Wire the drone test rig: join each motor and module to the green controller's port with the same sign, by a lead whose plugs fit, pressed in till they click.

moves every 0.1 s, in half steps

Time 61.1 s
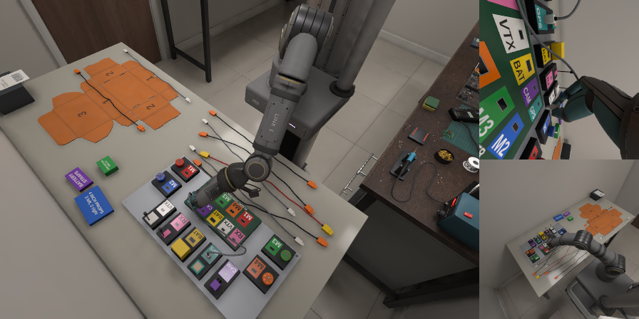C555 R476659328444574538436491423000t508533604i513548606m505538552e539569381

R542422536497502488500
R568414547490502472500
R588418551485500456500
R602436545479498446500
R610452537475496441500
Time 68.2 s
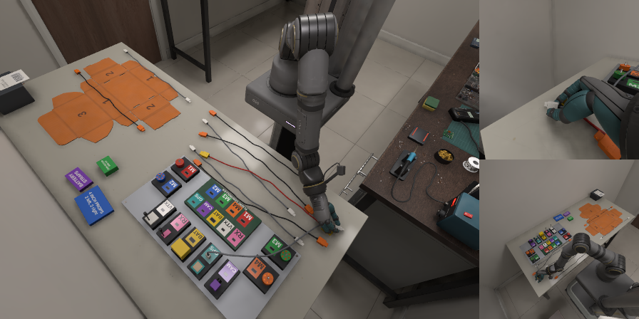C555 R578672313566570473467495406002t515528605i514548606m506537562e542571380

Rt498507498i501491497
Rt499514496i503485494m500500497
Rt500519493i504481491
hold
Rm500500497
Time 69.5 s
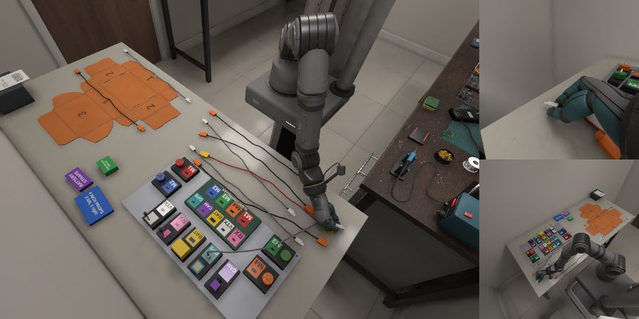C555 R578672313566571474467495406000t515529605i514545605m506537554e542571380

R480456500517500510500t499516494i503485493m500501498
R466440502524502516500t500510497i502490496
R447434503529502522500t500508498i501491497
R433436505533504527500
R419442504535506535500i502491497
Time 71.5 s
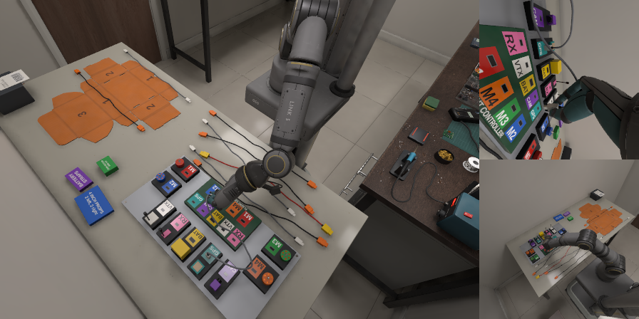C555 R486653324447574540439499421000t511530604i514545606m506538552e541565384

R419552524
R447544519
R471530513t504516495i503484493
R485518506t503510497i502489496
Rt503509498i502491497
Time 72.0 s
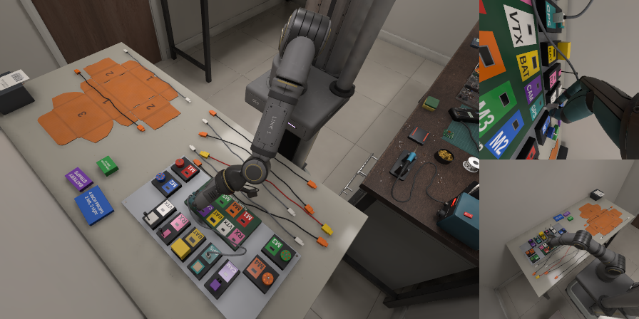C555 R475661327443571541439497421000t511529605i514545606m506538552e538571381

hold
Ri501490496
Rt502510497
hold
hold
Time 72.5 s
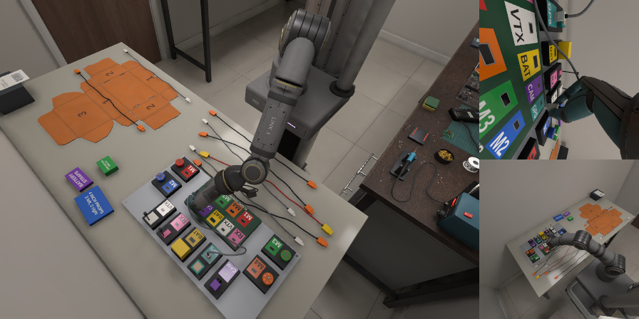C555 R475662328443571541439497421000t511529605i514546606m506538552e538571380

R500498500494504501500t502509497i501490497m500499501
R500498500489508500500i501491497
R499498498486510502500t502508498m500499502
R497500499486510502500i501492497
Rt502508498
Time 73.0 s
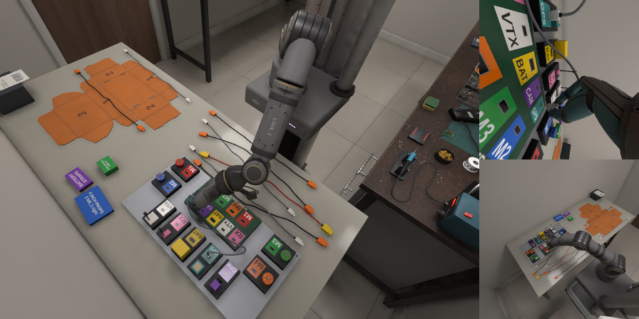C555 R475662327444573539435491424000t511529605i514546606m506537554e539571380

R498498501494504501500t502508498m500500501
Rt502507498m500500501
Ri501492498
hold
R498500501m500500501
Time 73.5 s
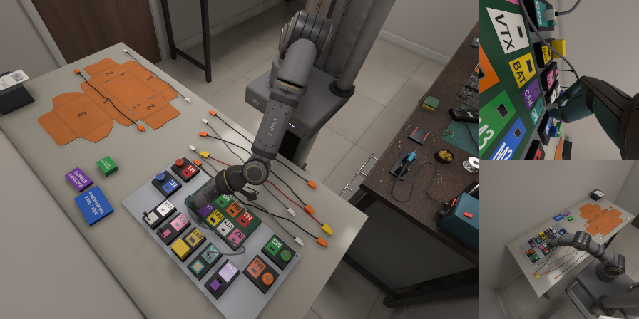C555 R475661327445574538434489426000t511529605i513546606m506537555e539571380

Rt502508498
hold
R499500503494502501500t502510498i501491497
R499504503485506500500
R499506503480506500500i502490496m500500499
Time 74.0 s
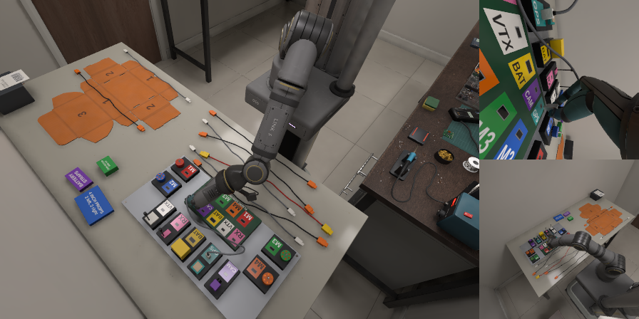C555 R475662327445576535433485427000t511529605i514545606m506537556e539571380

R499508503
Rt503510497i502490497
R498506501498502501500
R498506501497502503500
R499508503495504504500
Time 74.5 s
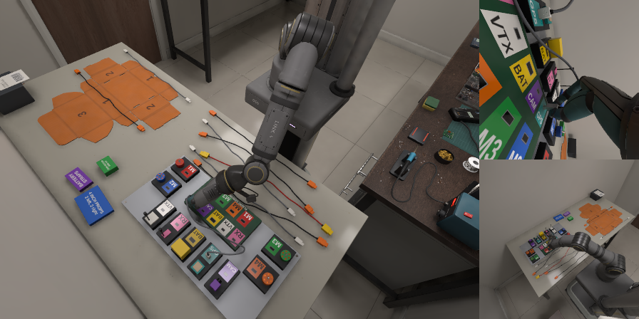C555 R475663327445577532432481429000t511529605i514545606m506537555e540572379

R499508503
R499506503496502502500t502512497i501488496m500501499
Rt503513496i502486495
Rt503515495i502485494m500501499
Rt504516494i502484493m500500499
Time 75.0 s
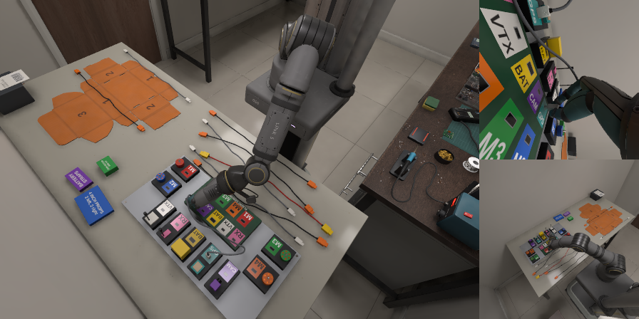C555 R474664327444577531431478431000t510530605i515545606m506538554e541573379

Rt504518494i501482493
hold
Ri503481492
hold
R501502502502498499500t505519493
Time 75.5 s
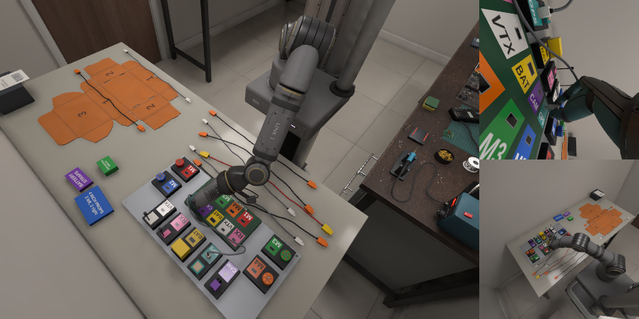C555 R475664327444577531431478431000t509529605i514544606m506538553e541573379

R501504502507492497500i504481492
R501504502513484494500t505520493
R503506503518478490500
R503506503518476490500
R503506503514482492500
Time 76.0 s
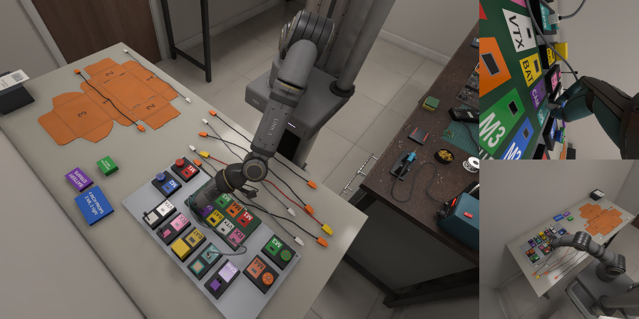C555 R475664327444576531439488421000t509530605i514545606m506538553e540571380

hold
hold
hold
hold
R502506504503502497500t505522491i504476489
R503506503504504494500i505476489
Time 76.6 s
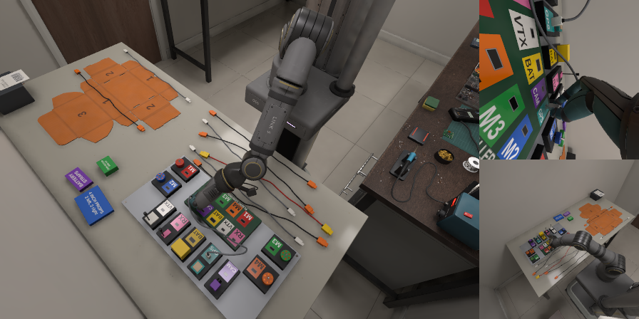C555 R475664327444577532441491420000t509531605i514546606m506538553e539570381

R503506503506506493500
R503506503506506493500
R504508505
R504510505
R504512505500502500500
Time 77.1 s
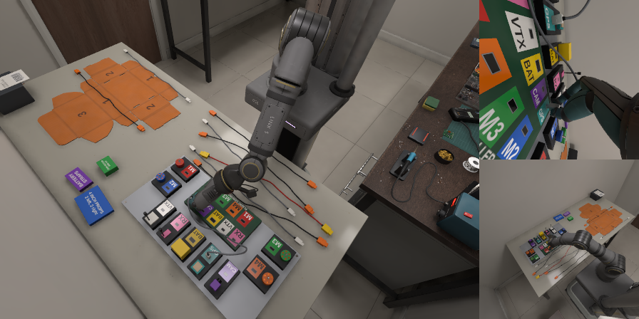C555 R475664327447577536438494422000t509532604i513547606m506538553e538570381

R504512505
R504514505
R505514507500500500500
hold
hold
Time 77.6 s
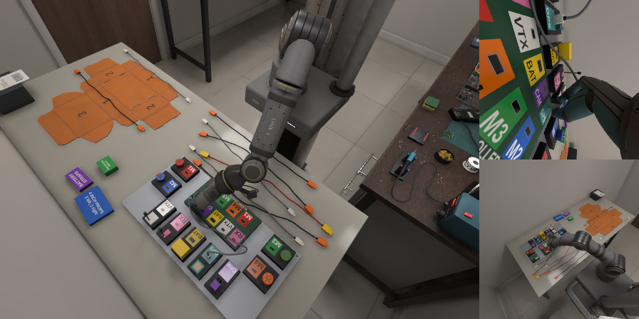C555 R475665327446577535438492422000t507533604i513547607m506538553e538571380

hold
hold
R502502506499502498500t507518493i505476490
R502494504496504500500t507516494i504478491
R499486503491508504500t507515495i504479492
R496480502486512508500t506514495i504480492
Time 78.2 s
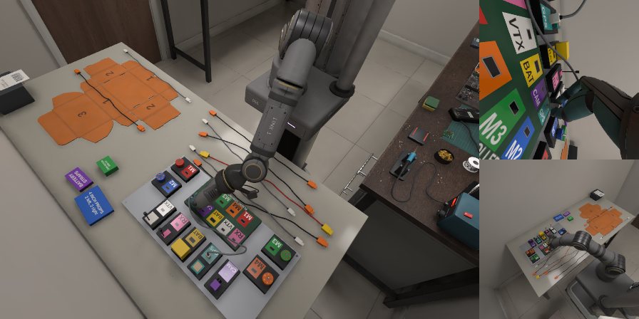C555 R475664327446577534436489424000t509531604i513547606m506538553e539571380

R494480501486512508500i503481493
R493486499490510507500t505513496i503485494
Rt504509498i501489497
Rt504508498i499492497m500500501
Rm500500502
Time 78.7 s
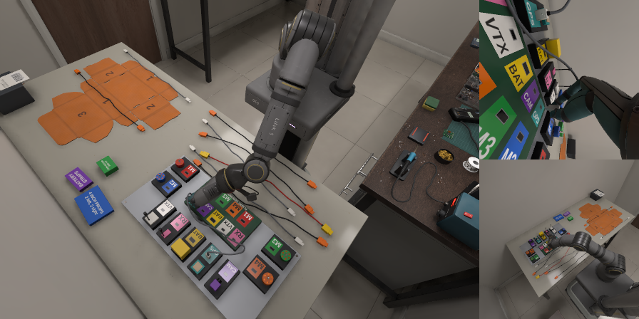C555 R475662327445577533432482429000t508529605i514545606m506537553e540571380

hold
Rm500500502
hold
hold
R502486506
R507470510
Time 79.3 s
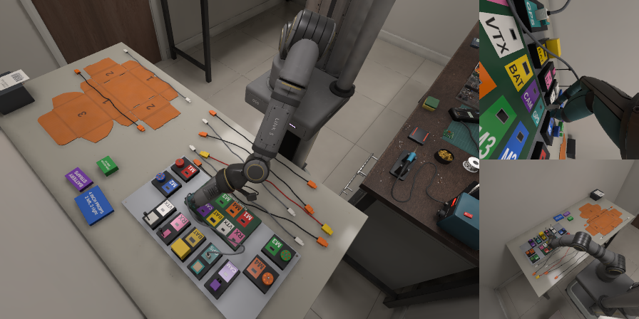C555 R475661327445577533432482429000t508530605i514545606m506537555e540570380

R518446523507496497500
R528430534515492494500
R534430542526484489500
R532440545536478487500t505509498i502490497
R529456542541474484500t505511497i502489496
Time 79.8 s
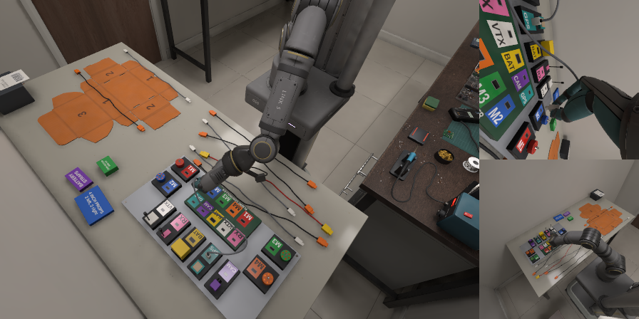C555 R480649334446575538437494422000t508530605i514546606m506537555e541558390

R526466539543472484500t505512497i502487496m500500499
R525476537540472483500t505513496i501486495m500500498
R522480536540470483500t505511497i501488496
R520484535538470481500t505508498i501491497
R519488533538470481500m500500501
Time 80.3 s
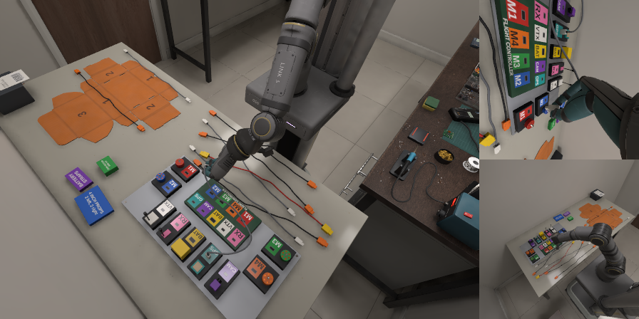C555 R486643342446569548456526414000t508529605i514545606m506537554e540551399

R516490532537470480500
R516492532537470480500m500500502
R514494533536470478500
R514496533536468478500
R512498532537468475500
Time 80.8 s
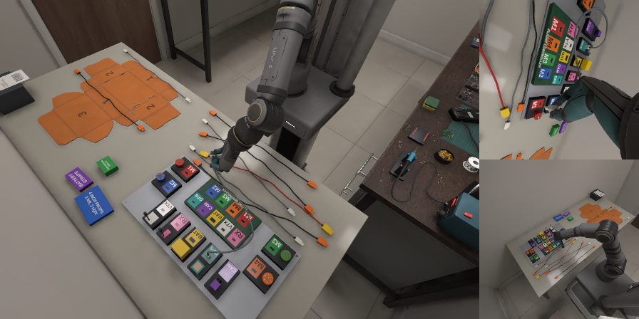C555 R489642349445564553481553417000t508528605i514544606m506537556e537548404

R512498532536466473500
R511500530536466472500
R510502533535466470500
R510504533536464467500
R508506534536464463500
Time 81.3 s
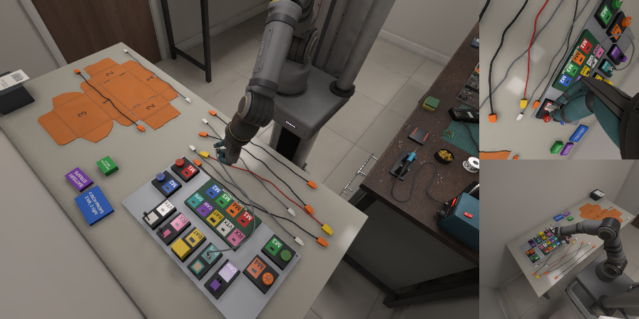C555 R492642356444561556513573433000t508528605i514544606m506537556e533548407

R506508534535462461500
R504510533534462457500
R504512533535460454500
R503514532534460453500
R501516532533460451500
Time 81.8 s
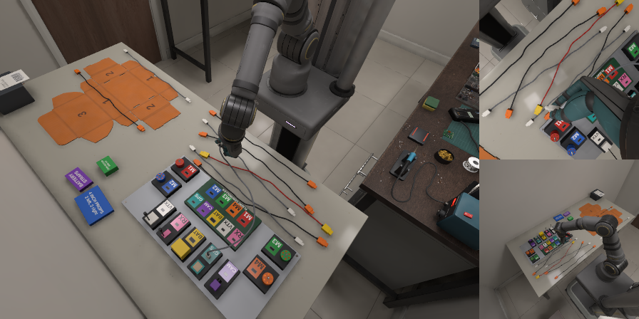C555 R494644363447564556552576462000t509528605i514544606m506537556e525552405

R499518533531460450500
R496520532530460448500
R496522532529462446500
R496526530529462446500
R493530529529464446500
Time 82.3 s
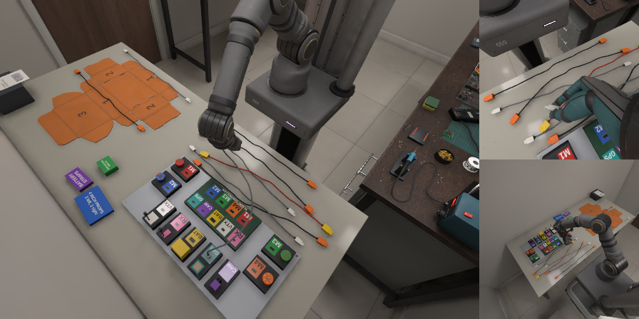C555 R494649369457570557584554497000t509528605i514544606m506537556e515560401

R490534528529464446500
R490538528528466444500
R489544529530466443500
R486554528528468444500
R485566526525472452500
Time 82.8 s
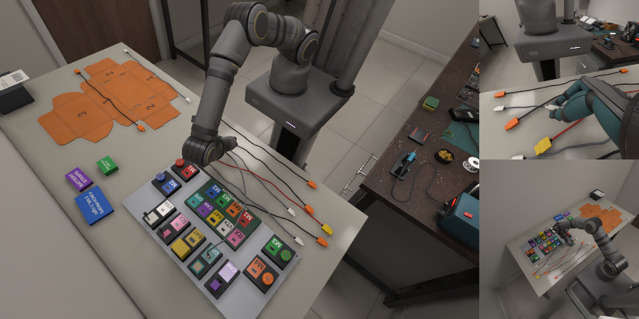C555 R492657375471572563595514527000t509528605i514544606m506537556e506576395

R485576522521478463500
R489572516512486477500
R493558509
R496538506501498497500
R497520503
